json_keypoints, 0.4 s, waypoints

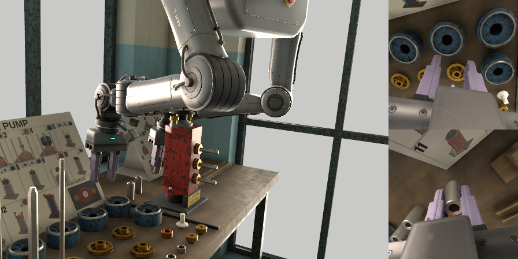R 380 -57 78, 13 8 -99, -16 -98 -10, 24. L 201 277 136, 6 7 -100, -7 -99 -7, 36. Base. Camera -626 778 452, 70 -69 -18, -70 -71 7
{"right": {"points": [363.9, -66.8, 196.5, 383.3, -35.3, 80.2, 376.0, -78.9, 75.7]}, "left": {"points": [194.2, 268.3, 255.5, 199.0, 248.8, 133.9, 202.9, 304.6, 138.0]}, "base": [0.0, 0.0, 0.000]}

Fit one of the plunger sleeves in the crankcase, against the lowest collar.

{"right": {"points": [267.5, -175.2, 189.8, 331.4, -126.0, 99.2, 328.5, -159.9, 86.0]}, "left": {"points": [193.3, 267.1, 255.3, 198.0, 247.6, 133.7, 201.8, 303.4, 137.8]}, "base": [-0.1, 0.1, 0.000]}
